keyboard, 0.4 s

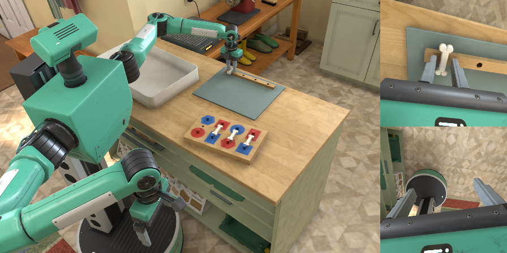R -162 748 457, 0 100 0, -39 0 -92, 110. L 124 1018 1536, 0 100 0, 77 0 -64, 28. Base. Camera 1882, -7 68 73, 99 10 0

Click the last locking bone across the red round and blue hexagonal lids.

L> f4
